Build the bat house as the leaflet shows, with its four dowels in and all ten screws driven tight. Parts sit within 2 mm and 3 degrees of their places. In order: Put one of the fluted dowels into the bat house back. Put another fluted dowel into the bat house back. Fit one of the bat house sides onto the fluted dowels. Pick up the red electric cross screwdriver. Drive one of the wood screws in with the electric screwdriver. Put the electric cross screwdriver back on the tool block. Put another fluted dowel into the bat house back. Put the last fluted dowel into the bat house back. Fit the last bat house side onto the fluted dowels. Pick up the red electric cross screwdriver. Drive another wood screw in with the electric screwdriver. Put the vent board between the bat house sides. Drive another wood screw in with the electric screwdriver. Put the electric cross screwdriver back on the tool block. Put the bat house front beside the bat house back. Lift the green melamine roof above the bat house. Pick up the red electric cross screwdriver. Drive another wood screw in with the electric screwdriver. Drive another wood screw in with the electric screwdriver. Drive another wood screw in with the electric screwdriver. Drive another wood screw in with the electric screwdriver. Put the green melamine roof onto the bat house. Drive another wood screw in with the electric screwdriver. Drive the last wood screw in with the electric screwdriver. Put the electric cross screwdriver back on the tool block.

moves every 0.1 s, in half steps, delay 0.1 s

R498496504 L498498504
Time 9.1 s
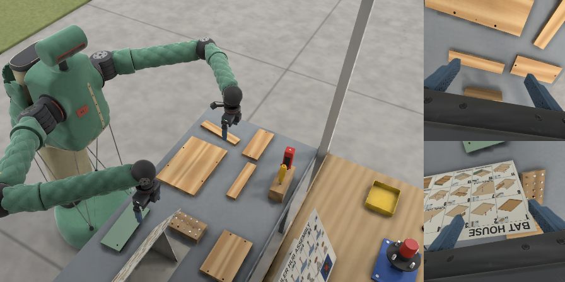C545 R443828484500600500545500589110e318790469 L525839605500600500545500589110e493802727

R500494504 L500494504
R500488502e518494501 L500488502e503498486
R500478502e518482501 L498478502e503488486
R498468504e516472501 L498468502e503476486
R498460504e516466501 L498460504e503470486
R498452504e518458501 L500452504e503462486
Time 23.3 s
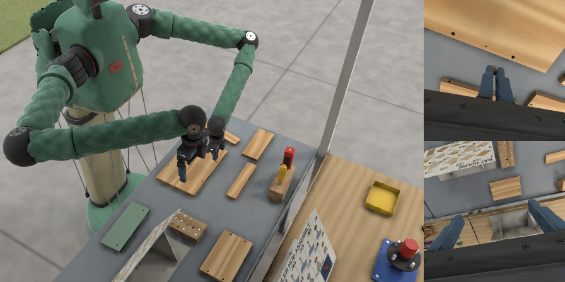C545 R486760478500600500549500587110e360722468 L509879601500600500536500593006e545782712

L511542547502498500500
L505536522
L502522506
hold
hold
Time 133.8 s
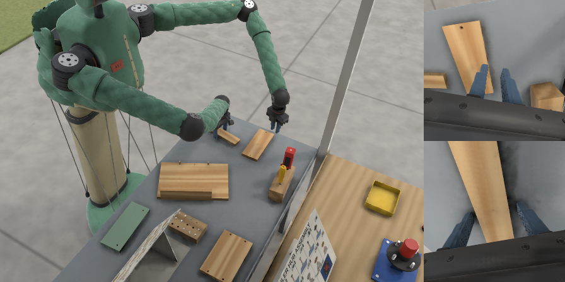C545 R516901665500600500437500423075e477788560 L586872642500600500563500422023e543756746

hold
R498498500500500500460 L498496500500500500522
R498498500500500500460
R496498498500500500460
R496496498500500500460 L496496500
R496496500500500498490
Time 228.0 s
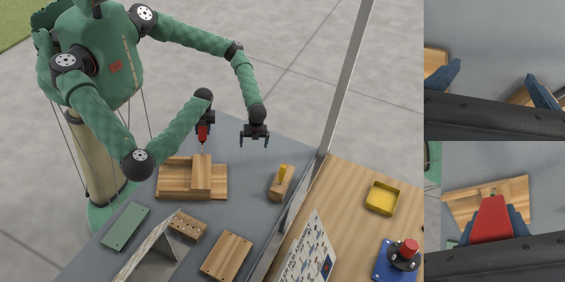C545 R493843605499600501600501499042e435773494 L556872613500600500600500498110e530813737

hold
R496530498
R496530498
R496530498
R496530498
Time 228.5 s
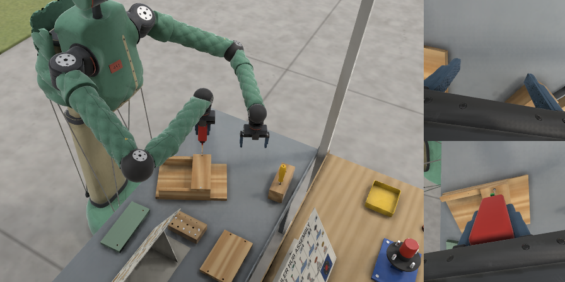C545 R493843605499600501600501499042e435773494 L556872613500600500600500498110e530813737

R496530498
R496530498
R496530498
R496530498
R496530498
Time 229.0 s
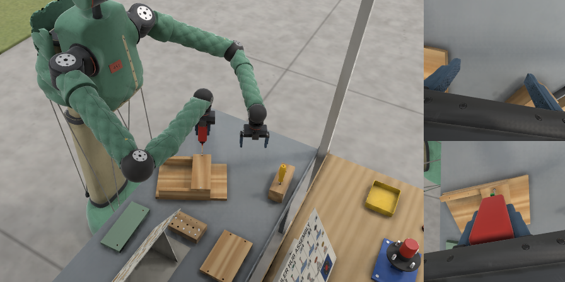C545 R493844605499600501600501499042e435774494 L556872613500600500600500498110e530813737

R496530498
R496530498
R496530498
R496530498
hold
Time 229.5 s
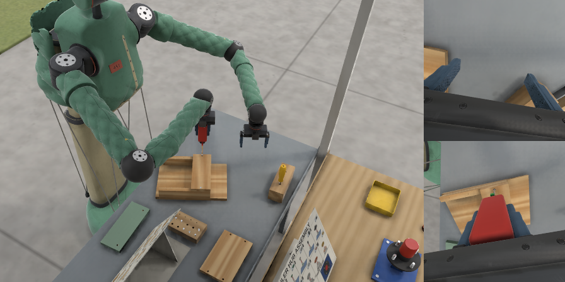C545 R493844605499600501600501500042e435774494 L556872613500600500600500498110e530813737

hold
hold
hold
R496528498
R496528498
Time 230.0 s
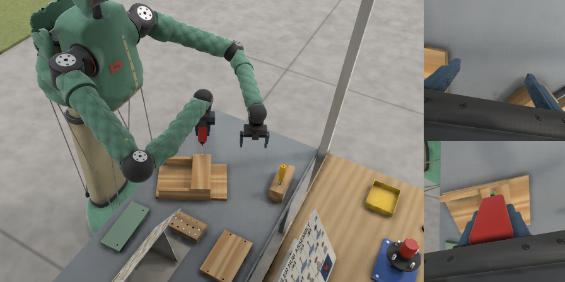C545 R493844605499600501600501500042e435774494 L556872613500600500600500498110e530813737

R496530498
hold
hold
R498530498
hold
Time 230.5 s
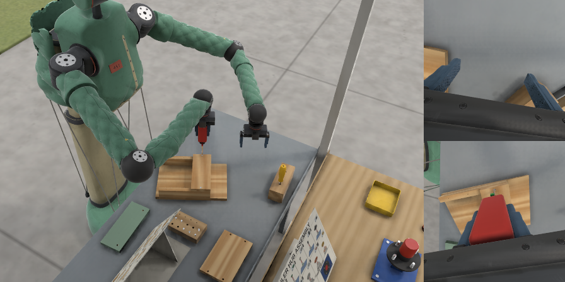C545 R493845605499600501600501500042e435774494 L556872613500600500600500498110e530813737

R496530498
hold
hold
R496530498
hold
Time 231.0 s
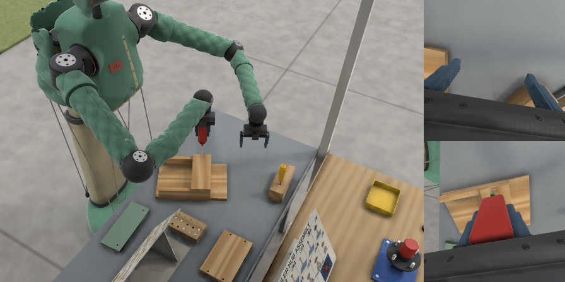C545 R493845605499600501600501500042e435775494 L556872613500600500600500498110e530813737

hold
R498530498
hold
hold
R496530498
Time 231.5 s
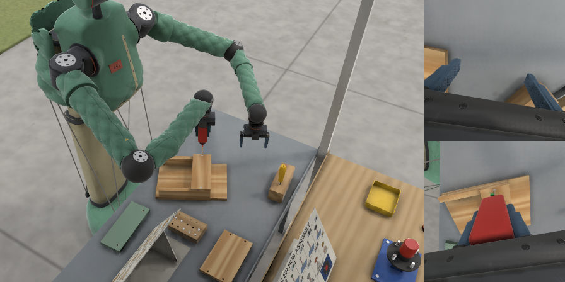C545 R493846605499600501600501500042e435775495 L556872613500600500600500498110e530813737

hold
hold
R496530498500506498500
hold
hold
R498528498
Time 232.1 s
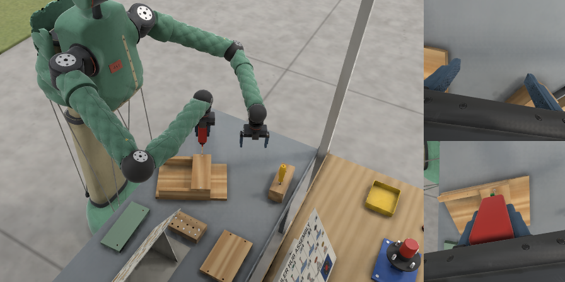C545 R493846605499600500600501501042e435775495 L556872613500600500600500498110e530813737

R498516498
R498498498
R500466496500508498500
R508436496500510498500 L498494502
R541438488498528496500 L505494512
R577466482500548498500 L520496527
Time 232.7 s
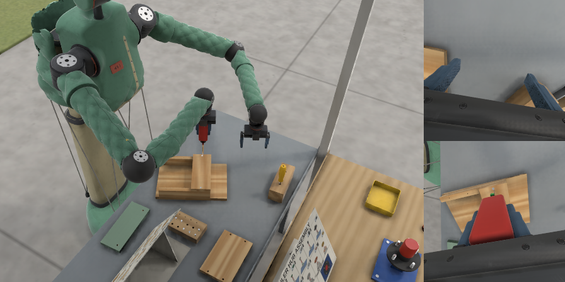C545 R494840604499600501600501496042e435772494 L556873613500600500600500498110e530813737

R606488476500562500500 L549498549
R614496475500566500500e536504530 L574498566
R616498473498566500500 L591498581
R614496473498566498500 L589498583
R614496473500566498500 L578498575
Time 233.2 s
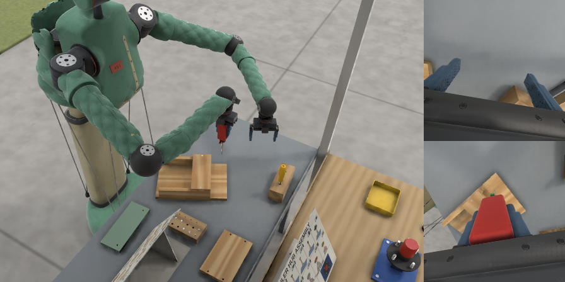C545 R520836599499600500585501447042e442771500 L571872627500600500600500498110e529809747

R614496471500568498500 L564496562
R612496470498568498500 L542496541
R614496471498568498500 L527496526e504492496
R614498473498566498500 L509498511
R616498473500568498500
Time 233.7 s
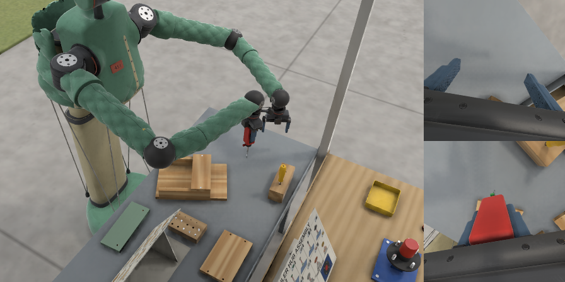C545 R550836592499600500540500408042e453772511 L586872641500600500600500498110e528804754

R614496475498566498500
R614496473498566498500
R612496472498566498500
R606502474498564496500
R583518479498552496500
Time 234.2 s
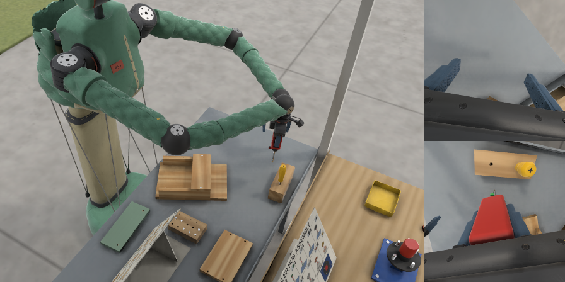C545 R581837586499600500482500402042e467772529 L586872642500600500600500498110e529804755

R553536487498534498500
R525538491500516498500
R504526496500506498500
R496510496
R496500500
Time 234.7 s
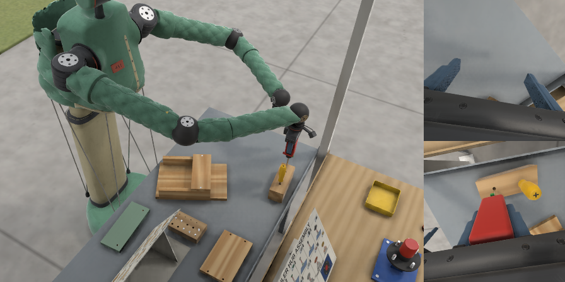C545 R594845583500600499455500411042e473776541 L586872642500600500600500498110e529804755

hold
hold
R496506502
R494516502
R494520502
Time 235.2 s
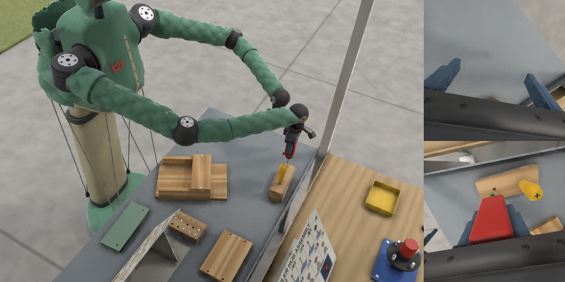C545 R594846583500600499455500411042e473776542 L586872642500600500600500499110e529804755

R496516500
R496508500
hold
hold
hold
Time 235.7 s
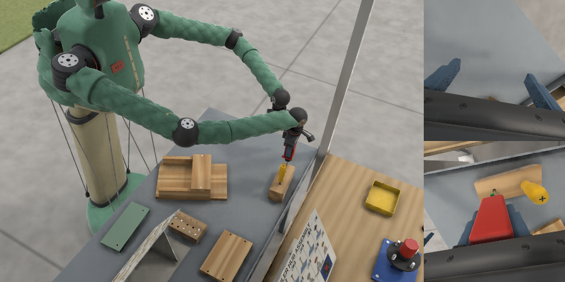C545 R594851583500600499455500411042e473779543 L586872642500600500600500498110e529804755

hold
hold
R494492500
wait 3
R496508498
R496524498
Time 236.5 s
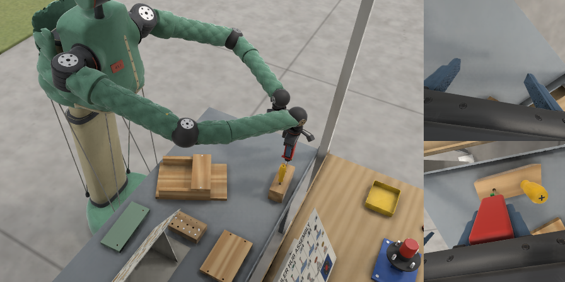C545 R594850583500600499455500411042e473778542 L586872642500600500600500498110e529804755

R496542500
R496560500
R496576500500500500500
R498556498
R496520500
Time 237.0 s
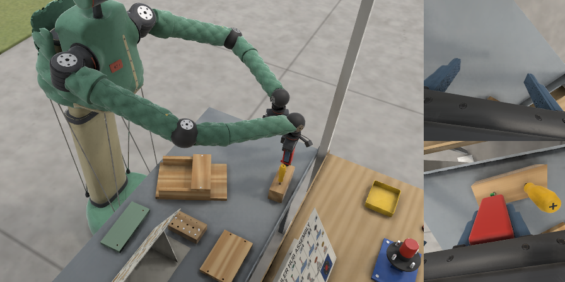C545 R594861583501600499455500411042e473784546 L586873642500600500600500498110e529804754

R492506500
R490498501
R492496500
hold
hold
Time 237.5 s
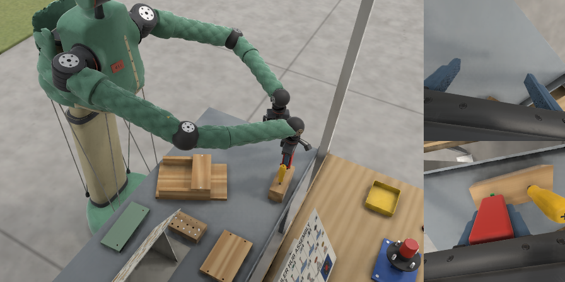C545 R594865583501600499455500411042e472786545 L586872642500600500600500498110e529804755

R498498500500500502523
hold
hold
hold
hold
